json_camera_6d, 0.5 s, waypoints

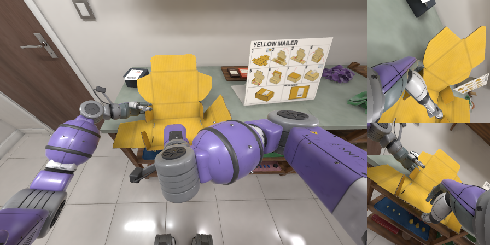R -37 76 428, -2 44 90, -8 -90 44, 33, tips 15 23 124, 21 71 125, 4 72 125, -13 71 122. L -132 -67 540, 100 4 3, 2 23 -97, 96, tips 15 18 120, 21 -112 120, 4 -113 122, -12 -113 119. Base. Head 0 50. Camera 1315, 0 -64 -77
{"right": {"position": [-0.037, 0.076, 0.428], "rotation": [-0.997, 0.065, -0.052, -0.081, -0.897, 0.435], "gripper": 0.033, "thumb": [0.015, 0.023, 0.124], "index": [0.021, 0.071, 0.125], "middle": [0.004, 0.072, 0.125], "ring": [-0.013, 0.071, 0.122]}, "left": {"position": [-0.132, -0.067, 0.540], "rotation": [0.041, -0.974, -0.225, 0.019, 0.226, -0.974], "gripper": 0.096, "thumb": [0.015, 0.018, 0.120], "index": [0.021, -0.112, 0.120], "middle": [0.004, -0.113, 0.122], "ring": [-0.012, -0.113, 0.119]}, "base": [0.000, 0.000, 0.000], "head": [0.000, 0.874]}

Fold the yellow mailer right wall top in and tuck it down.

{"right": {"position": [-0.037, 0.089, 0.456], "rotation": [-0.996, 0.065, -0.054, -0.081, -0.923, 0.377], "gripper": 0.027, "thumb": [0.015, 0.026, 0.125], "index": [0.021, 0.069, 0.126], "middle": [0.004, 0.069, 0.125], "ring": [-0.013, 0.067, 0.122]}, "left": {"position": [-0.132, -0.067, 0.540], "rotation": [0.041, -0.973, -0.225, 0.018, 0.226, -0.974], "gripper": 0.096, "thumb": [0.015, 0.018, 0.120], "index": [0.021, -0.113, 0.120], "middle": [0.004, -0.113, 0.122], "ring": [-0.012, -0.113, 0.118]}, "base": [0.000, 0.000, 0.000], "head": [0.000, 0.873]}
